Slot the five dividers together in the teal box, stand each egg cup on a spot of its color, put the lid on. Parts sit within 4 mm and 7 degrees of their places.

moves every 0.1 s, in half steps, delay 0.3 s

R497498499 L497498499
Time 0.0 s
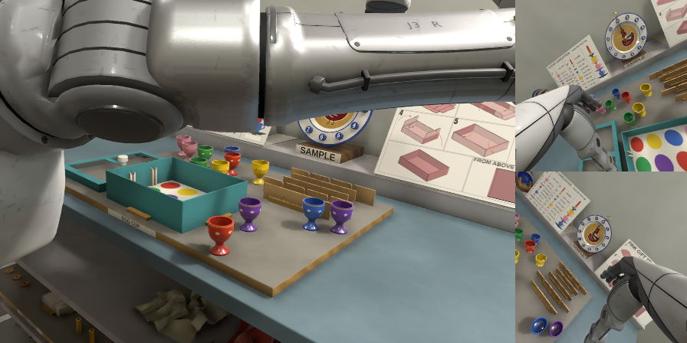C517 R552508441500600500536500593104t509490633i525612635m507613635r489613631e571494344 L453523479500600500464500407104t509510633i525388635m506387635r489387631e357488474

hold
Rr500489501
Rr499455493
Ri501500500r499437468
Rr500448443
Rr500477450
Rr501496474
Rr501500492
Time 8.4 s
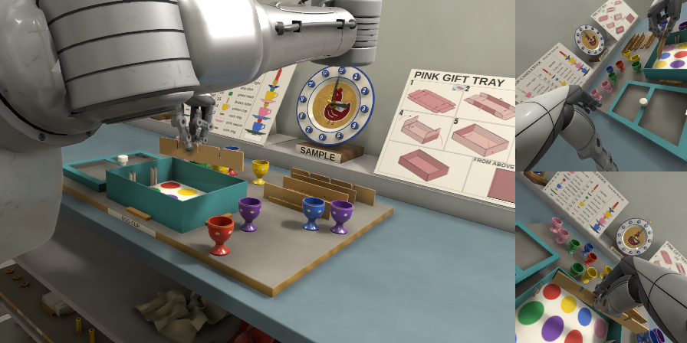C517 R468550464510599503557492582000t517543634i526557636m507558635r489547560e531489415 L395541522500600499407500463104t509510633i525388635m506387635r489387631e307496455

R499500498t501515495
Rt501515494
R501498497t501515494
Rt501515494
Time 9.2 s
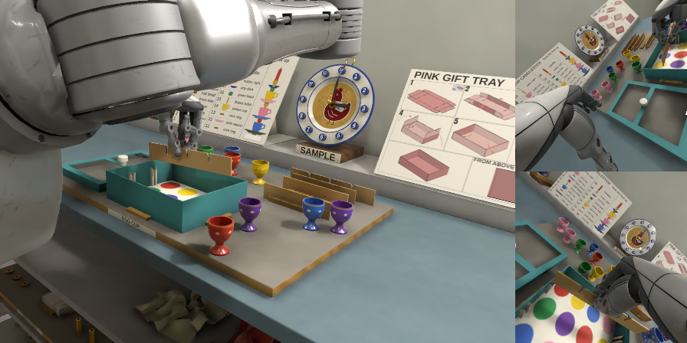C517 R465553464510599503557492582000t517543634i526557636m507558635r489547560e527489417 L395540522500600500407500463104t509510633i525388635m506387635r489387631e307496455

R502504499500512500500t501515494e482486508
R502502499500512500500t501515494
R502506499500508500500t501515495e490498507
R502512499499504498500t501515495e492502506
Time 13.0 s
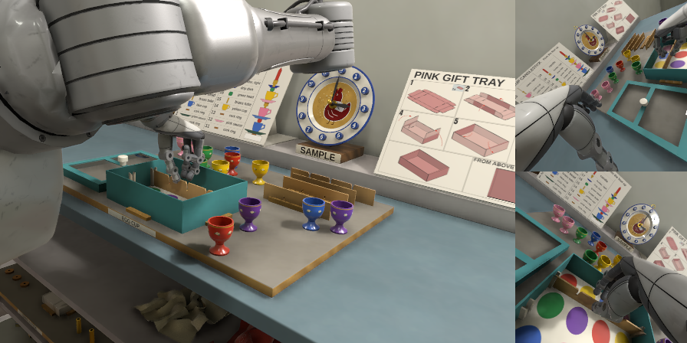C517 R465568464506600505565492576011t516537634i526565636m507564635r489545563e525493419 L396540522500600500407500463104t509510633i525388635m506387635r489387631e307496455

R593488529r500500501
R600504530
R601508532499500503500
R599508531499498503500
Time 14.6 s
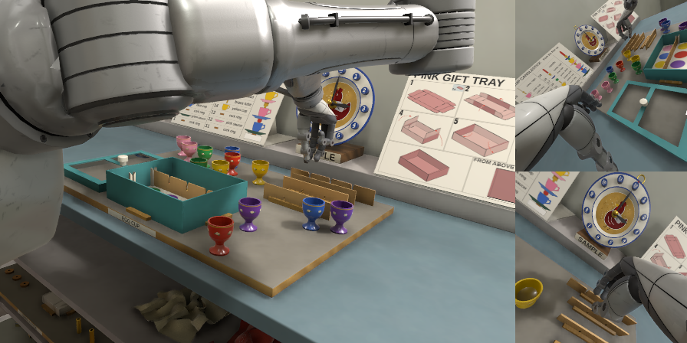C517 R539559489500600500562500578012t516536634i526565635m507565635r489543571e555491389 L396540522500600500407500463104t509510633i525388635m506387635r489387631e307496455

R499510498
R497504499500500500500
hold
hold
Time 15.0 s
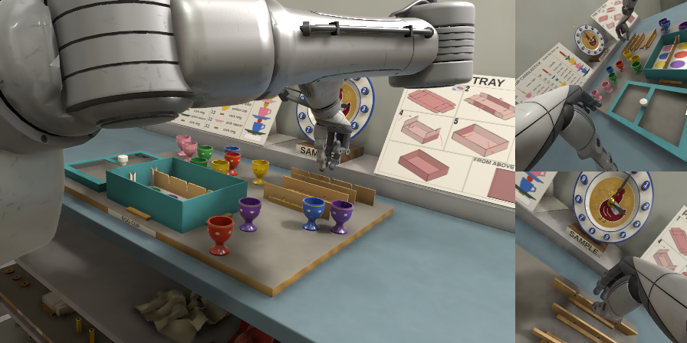C517 R547564492500600500562500579012t516536634i526565635m507565635r489543571e556495389 L396540522500600500407500463104t509510633i525388635m506387635r489387631e307496455

hold
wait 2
R500512496
R500526496
R499530498
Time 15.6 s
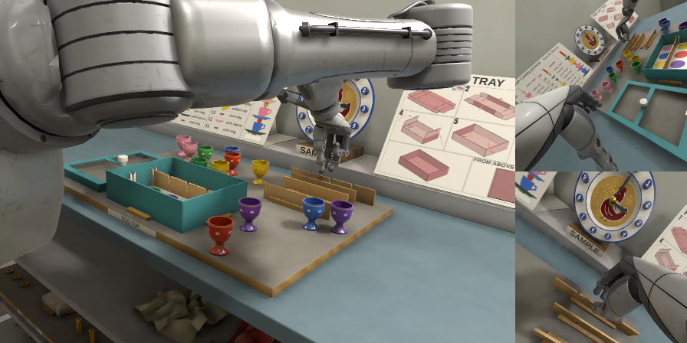C517 R547565492500600500562500579012t516536634i526565635m507565635r489543571e556495389 L396540522500600500407500463104t509510633i525388635m506387635r489387631e307496455

R499524498t500501500i500499500m500498500
R499514498t501505500i500496500m500495500
R499508498i500496500m500495500
Rt501504500i500495500m500495500
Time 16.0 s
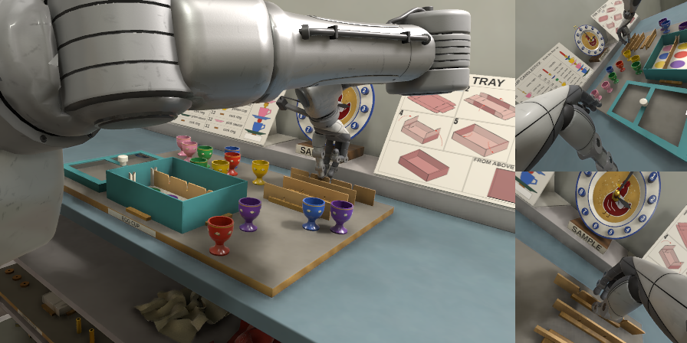C517 R547570492500600500562500578012t516536634i526565635m507565635r489543571e555498390 L396540522500600500407500463104t509510633i525388635m506387635r489387631e307496455

Rt501504500i500495500m500495500
Rt501504500i500495500m500495500
Rt500502500i499499500m500498499
R500498496t501508497i498498498m500496497r500500499
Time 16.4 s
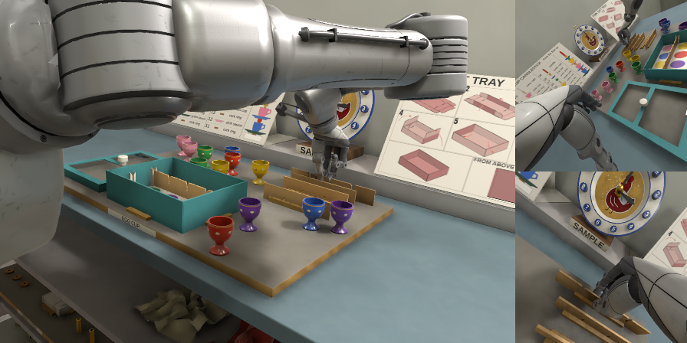C517 R547572492500600500562500579004t517541634i526561635m507560636r489543571e555499390 L396540522500600500407500463104t509510633i525388635m506387635r489387631e307496455

Rt501514494i498495497m500494496r500500497
Rt501515494i499494497m499493496
R499496498t501514495i499493498m499492496r500500497
R499482498t501514495r500500497
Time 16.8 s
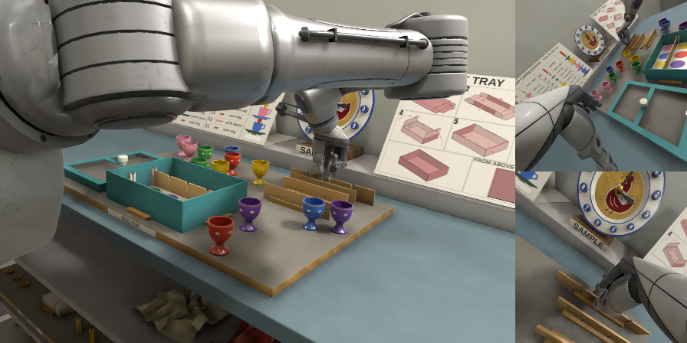C517 R546572492500600500562500579000t517542635i525558635m507558636r489543571e555499390 L396540522500600500407500463104t509510633i525388635m506387635r489387631e307496455

R499464498t501514495r500500497
R501440497t501514495r500500497
R498422496t501514495r500501497
R482414491t501514495r500501497
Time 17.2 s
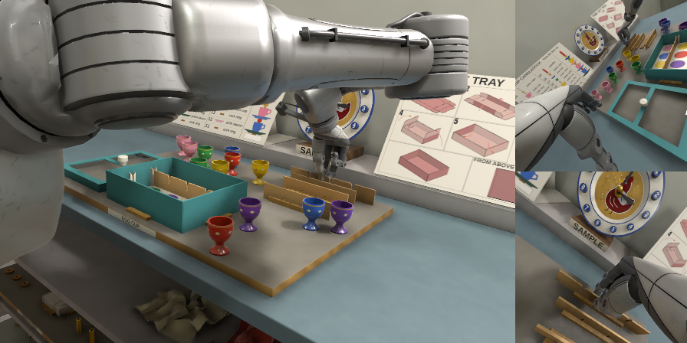C517 R547572492500600500562500579000t517543634i526558635m507558635r489543567e555498390 L396540522500600500407500463104t509510633i525388635m506387635r489387631e307496455

R463422482t501514495
R435450471501498497500t501514495r500501498
R411480460t501514495
R399496455501498497500t501514495r500501499
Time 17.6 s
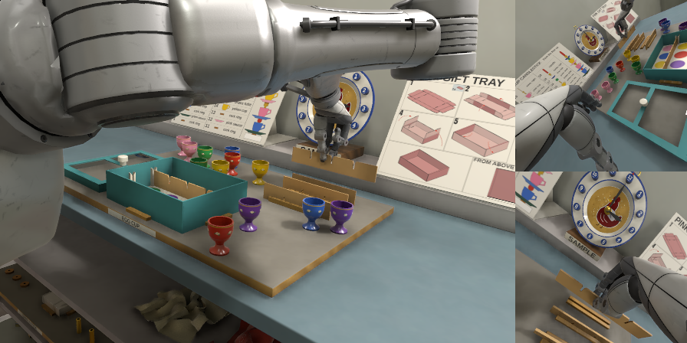C517 R546558491500600500562500578000t517543634i526558635m507557635r489544563e556491388 L396540522500600500407500463104t509510633i525388635m506387635r489387631e307496455

R398500453499498498500t500514495r500502499
R399500455498498496500t500514495
R397500455t500514495
R397500455499498498500t500514495
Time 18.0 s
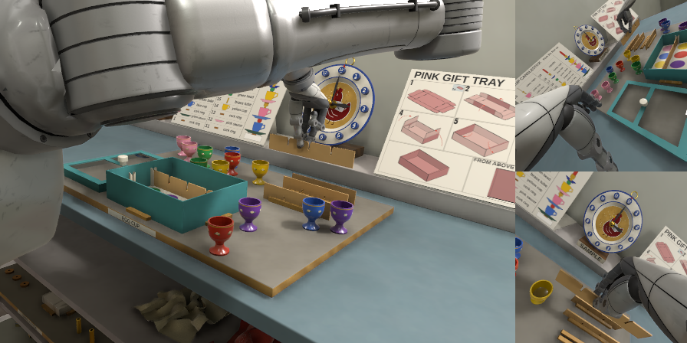C517 R528550484502600502561498579000t517543634i526558635m507557635r489545561e555485387 L396540522500600499407500463104t509510633i525388635m506387635r489387631e307496455

R396500454499498498500t500514495
R398502453499498498500t500514495
R399500455499498498500t500514495
R399500455499498498500t500514495
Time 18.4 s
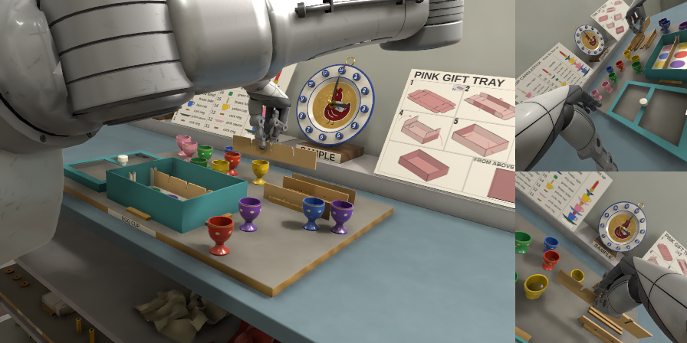C517 R506549474504600502560496580000t517543634i526558635m507557635r489547560e551483393 L396540522500600499407500463104t509510633i525388635m506387635r489387631e307496455

R399500455499498498500t500514495
R396500454501498497500t500514495
R401500454500498496500t500514495
R408500459t500514495e425486553
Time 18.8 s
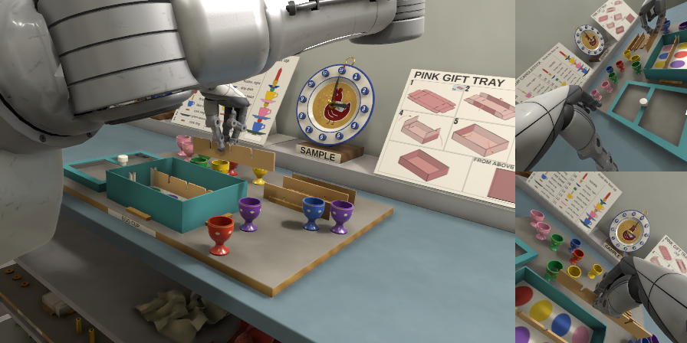C517 R485550465506600502559495581000t517543634i526558635m507557635r489547560e542481403 L395540522500600500407500463104t509510633i525388635m506387635r489387631e307496455

R421504464499498498500t500514495e429476542
R451512475t500514495e449490528
R478518486t500514495
R495514494t500514495
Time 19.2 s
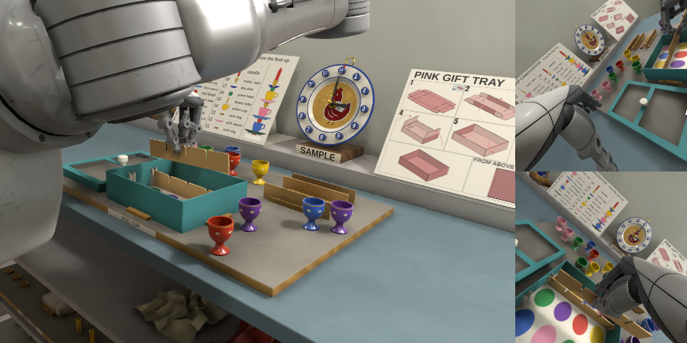C517 R463550456509600503558493581000t517543634i526558635m507557635r489547560e526480416 L395541522500600499407500463104t509510633i525388635m506387635r489387631e307496455

R499506498t500514495
Rt500514495
Rt499514495
Rt499514495
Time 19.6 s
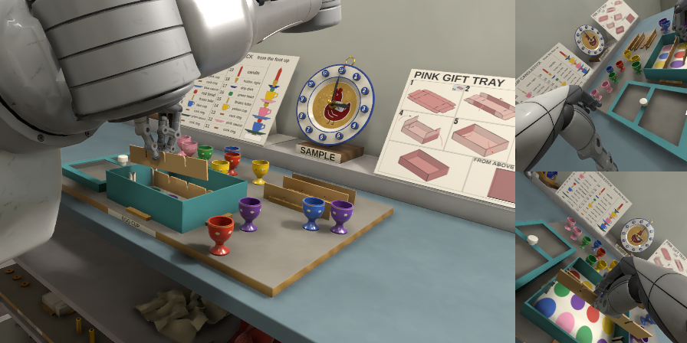C517 R456553453509600503557492582000t517543634i526558635m507557635r489547560e518479420 L396540522500600500407500463104t509510633i525388635m506387635r489387631e307496455

Rt499514495
R503500496t499514495
R503504496500502504500t499514495
R504510498499502507500t499514495
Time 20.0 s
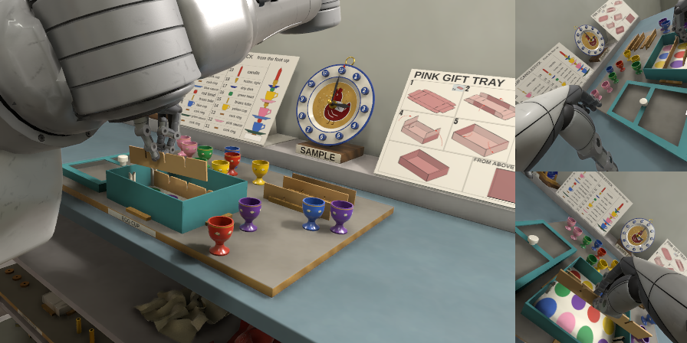C517 R456553453509600503557493582000t517543634i526558635m507557635r489547560e518479420 L395540522500600500407500463104t509510633i525388635m506387635r489387631e307496455

R504514498t499514495
R502514499t499514495m499493497
R497510499t499514495
R497508499t499514495
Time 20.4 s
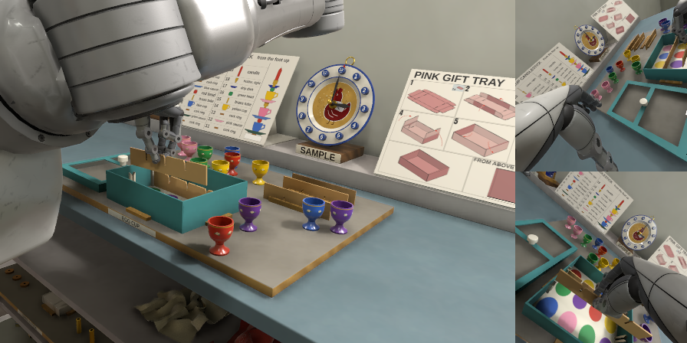C517 R456555453506600502558495581000t517543634i526558635m507557635r489547560e520481420 L395540522500600500407500463104t509510633i525388635m506387635r489387631e307496455

R501506497503500501500t499514495
R503504496504500505500t499514495
R505504496505502506500t499514495
R504504494504502505500t499514495
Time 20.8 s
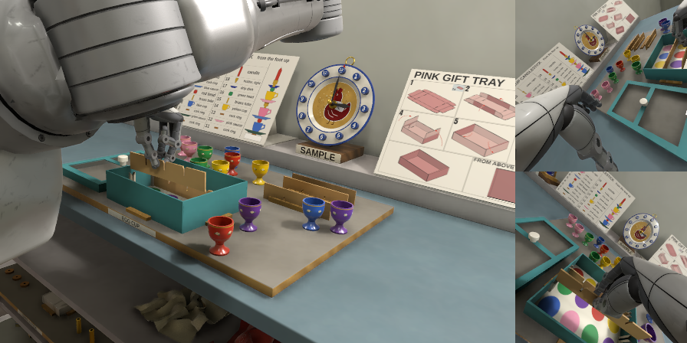C517 R456558453506600502558495581000t517543634i526558635m506557635r489547560e519483420 L395540522500600500407500463104t509510633i525388635m506387635r489387631e307496455

R502510495504500503500t499514495
R501516497t498514495
R501522497t498514495
R501526497t498514495
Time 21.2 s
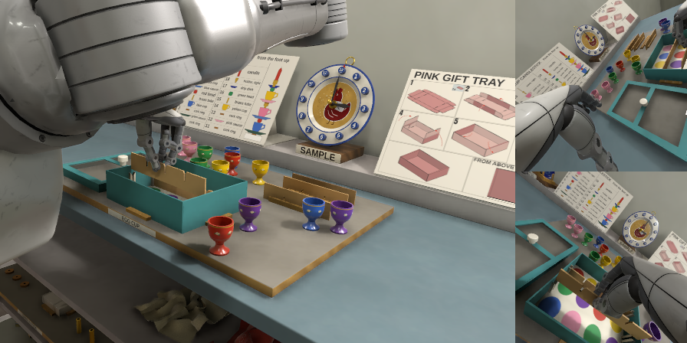C517 R456559453503600505559494581000t517543634i526558635m506557635r489547560e521484420 L396540522500600500407500463104t509510633i525388635m506387635r489387631e307496455

R501528497t498514495
R501526497t498514495i499494498
R501526497t498514495
R501524497t498514495
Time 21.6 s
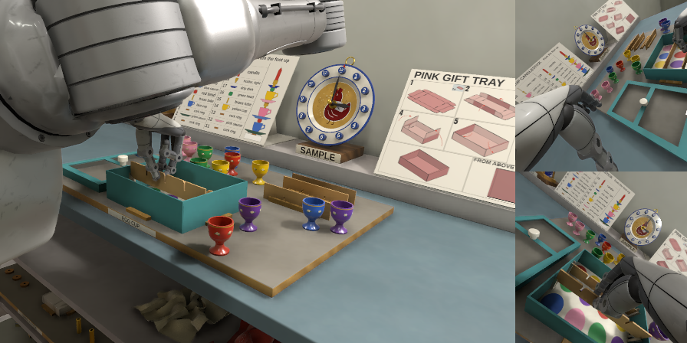C517 R456565453502600506559494581000t517543634i526558635m506557635r489547560e521487420 L395540522500600500407500463104t509510633i525388635m506387635r489387631e307496455

R501518497t498514495
R501512497t498514495
R501508497t498514495
Rt498514495m500494497
